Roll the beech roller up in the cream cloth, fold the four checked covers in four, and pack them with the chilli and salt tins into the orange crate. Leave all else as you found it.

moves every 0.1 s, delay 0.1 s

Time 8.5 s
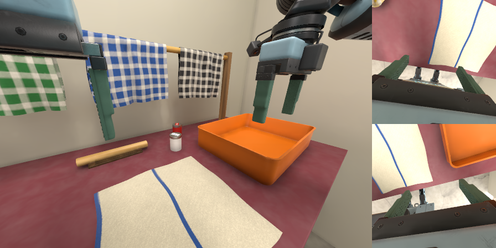C519 R544521314500600500585500553110e607495280 L461519277500600501585500553110e413501229 E468519

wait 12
R500501500 L500501500
Re502497500 Le498498499
Re503494500 Le497495499
Re503493501 Le497494499
Re503493501 Le497495499
Re503491500 Le496493499
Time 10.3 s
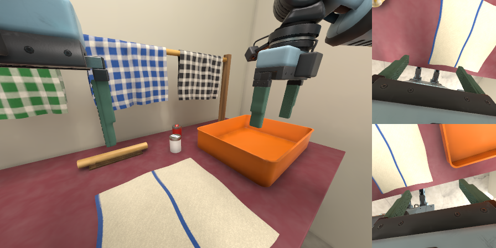C519 R543525315500600501585500553110e608496282 L460522278500600501585500553110e411503230 E468519

Re504489500 Le496492498
R500501500e505488501 L500501500e495491498
Re505488501 L500501500e495490498
R500501500e505486501 Le495490498
Re505486501 Le495489498
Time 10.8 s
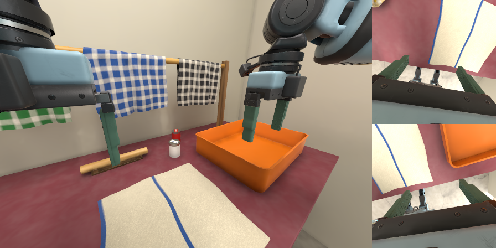C519 R541533318500600501585500553110e608499284 L458531280500600501585500553110e408507231 E468519

Re504485501 Le496488497
R500501499e504485501 Le496489498
Re504485502 L500500499e496489498
Re504485502 Le496489498
Re503485502 Le496489498
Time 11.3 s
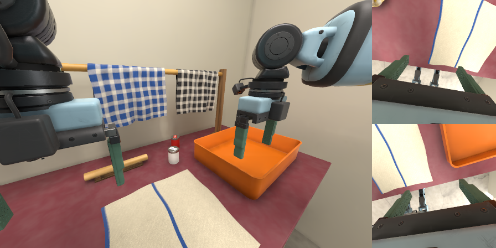C519 R540545321500600501585499553110e608502288 L456543283500600501585500553110e404513233 E468519

R500500500e503485502 Le497489498
R500500499e503485502 Le497489499
Re503485502 Le497488499
Re502485502 Le497488498
Re502485502 L500500500e497489499
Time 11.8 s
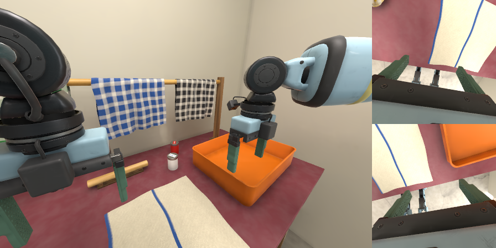C519 R538557323500600501585499552110e608506292 L455554286500600501585500553110e400518235 E468519

Re501485502 Le497489499
R500499500e501485502 Le498488499
Re501485502 Le498489499
Re501485502 L501500499e498488499
R500500499e500485503 Le498488499
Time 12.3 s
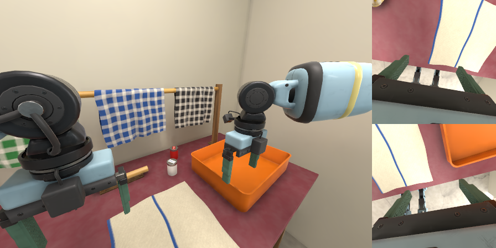C519 R536568326500600501585499552110e607508296 L453566289500600500585500553110e398523237 E468519

Re500485503 L500499500e499489499
Re500487502 Le499491499
R500499500e500490501 Le499493499
Re500493501 L500499500
hold
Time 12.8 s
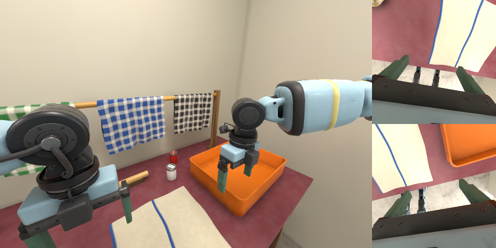C519 R535577328500600501585499552110e605511299 L452575291500600500585500553110e396527239 E468519

R500499500e500496500 Le500496499
Re500496500
hold
hold
hold
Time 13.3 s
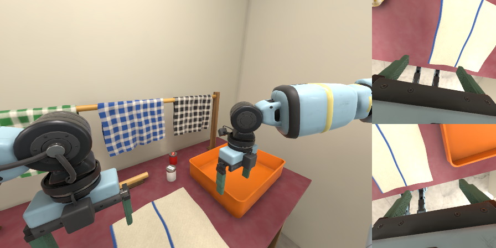C519 R534579329500600501585499552110e605511300 L451577292500600500585500553110e396528239 E468519

hold
L493503493
L485508487
L476514480
L471517476
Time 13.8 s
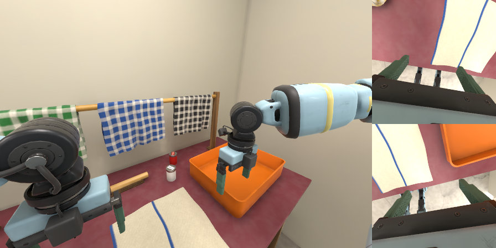C519 R534579329500600501585499552110e605511300 L447580288500600501585500553110e392529237 E468519

L469518474
L469518473e474512467
L469518473e476511465
L469518474e478512464
L470518474e481512464
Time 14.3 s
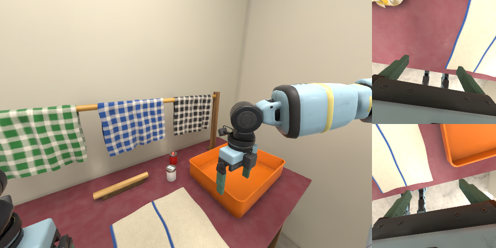C519 R534579329500600501585499552110e605511300 L430590274500600501585500553110e378536220 E468519

L470518474
L469518473
L470517474
L476514480
L484510486
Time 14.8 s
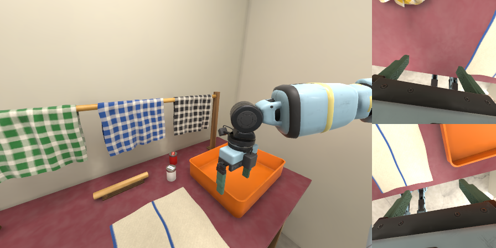C519 R535579329500600501585499552110e605511300 L413600259500600501585500553110e369545197 E468519

L492505493500500500500
hold
hold
hold
E509506
E532525
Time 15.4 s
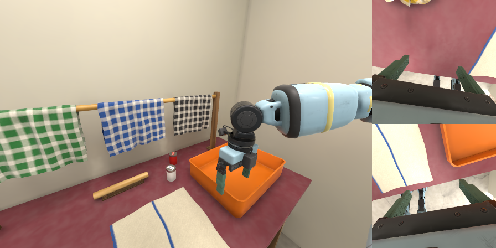C519 R534579329500600501585499552110e605511300 L411601257500600501585499553110e368546193 E468519

E564549
E592570
E603578
E593570
E564548
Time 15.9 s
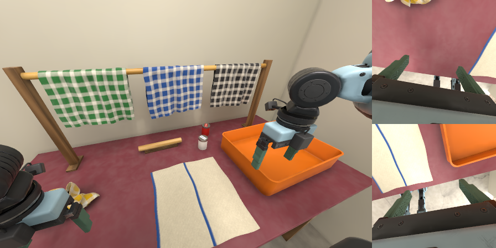C533 R565573311501600501598499522110e623506261 L425596284500600501597500523110e364540237 E487533

hold
hold
hold
hold
hold
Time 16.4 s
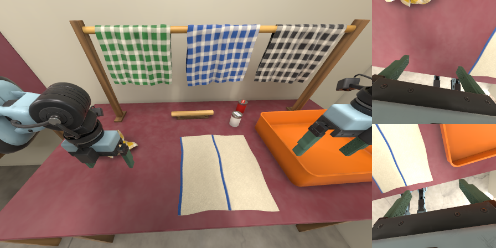C543 R582570295501600500600499500110e627502233 L440592299500600501600500500110e369537267 E500543

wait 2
E500514
E500540
E500566
E500576
E500563
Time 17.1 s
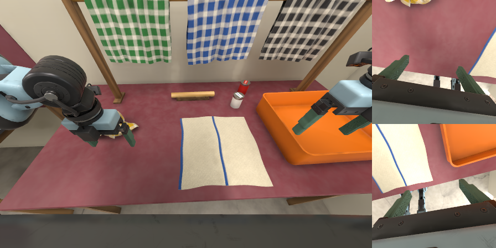C555 R582565297501600500600499500110e627498235 L439588301500600501600500501110e369532269 E500556

hold
hold
hold
hold
hold
hold
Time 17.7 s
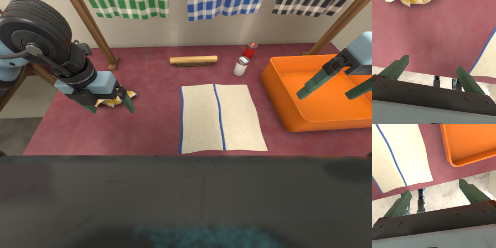C563 R582563298501600500600499500110e627495237 L439585302500600501600500501110e369530271 E500563

hold
B501498500
B505493500
B511486500
B517479500
B521473500
B524469500
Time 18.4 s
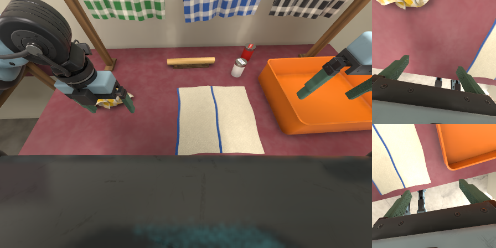C563 R582563298501600501600499500110e629495238 L440585302501600501600499501110e371530272 E500563

B525467499
B525467499
B524469500
B521473500
L499500500 B517478500
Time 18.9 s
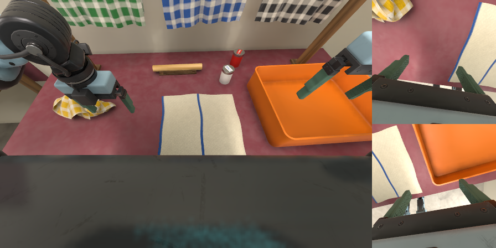C563 R582563298501600500600499500110e626495237 L439585302500600501600500501110e369530271 E500563

B512485500
B506493500
hold
hold
hold
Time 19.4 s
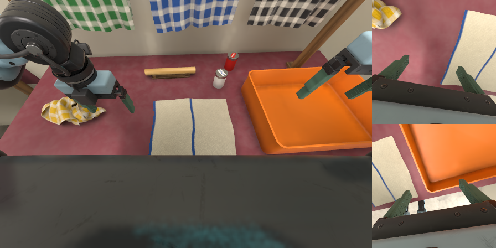C563 R582563298501600500600499500110e626495237 L439585302500600500600500501110e369530270 E500563

hold
hold
hold
hold
L501500500501496499500
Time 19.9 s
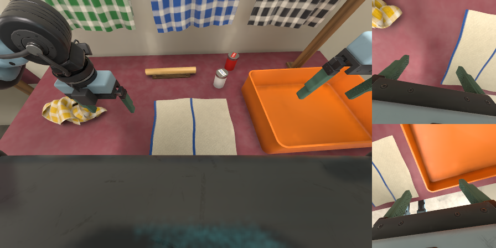C563 R582563298501600500600499500110e627495237 L439585302500600501600500501110e369530271 E500563

L502501501502492499494
L503502503502489499500
L504502505503486498495
L506502508503484498500
L506502510503484498496
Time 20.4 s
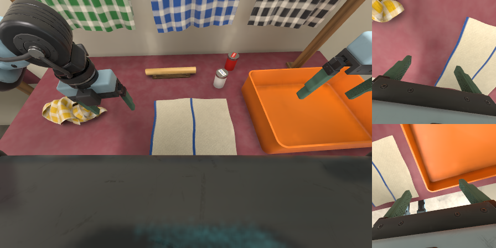C563 R582563298501600500600499500110e627495237 L441586303502600504599497516100e369530271 E500563

L507503511504485498500
L508504513504485497496
L509504514503484497500e507498508
L510504516503484498496
L510504518504485498500
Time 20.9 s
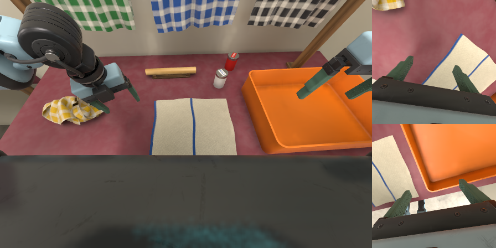C563 R582563298501600501600499500110e627495237 L445588310504599511589491544092e372531274 E500563

L511504519504485498496
L511504520503484498500
L512504521503484498495
L512505522504485498500
L512505522504485498496
